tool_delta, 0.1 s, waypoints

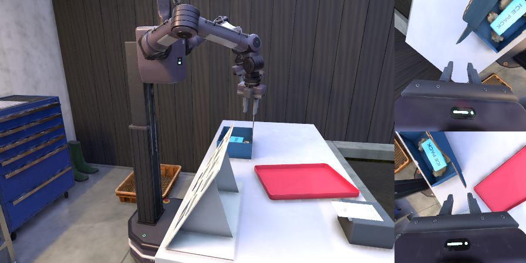R 231 271 1109, 2 98 20, 82 10 -57, 34. L 282 210 1505, 26 96 10, -90 28 -32, 34. Base. Camera 1342, -1 31 95, 100 2 0

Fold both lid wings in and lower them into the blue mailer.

R500502499499496483500 L502493510493503515500 B500499500
